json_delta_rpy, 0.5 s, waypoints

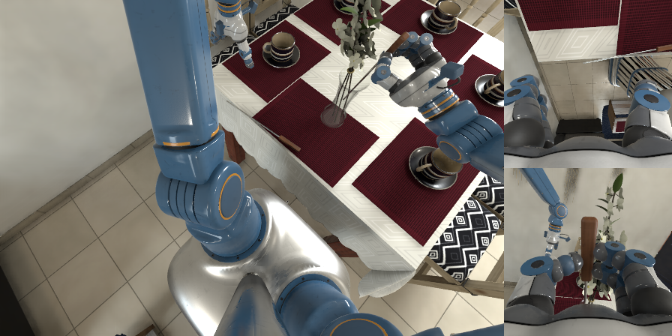R 483 124 412, 10 97 20, 95 -15 26, 10, tips 0 -18 108, 15 15 110, -15 16 111. L 380 509 241, 0 0 -100, 0 -100 0, 115, tips 0 72 116, 15 -71 117, -15 -71 117. Camera 19 41 754, 25 26 -93, 73 -68 0

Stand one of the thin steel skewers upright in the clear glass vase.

{"right": {"position": {"x": 21.5, "y": 11.7, "z": -71.6}, "rotation": {"roll": -0.7, "pitch": 0.7, "yaw": -0.4}, "grip": 0.00, "thumb": {"thumb_x": 0.0, "thumb_y": 7.6, "thumb_z": -5.0}, "index": {"index_x": 0.0, "index_y": -7.2, "index_z": -4.3}, "middle": {"middle_x": 0.0, "middle_y": -7.4, "middle_z": -4.5}}}
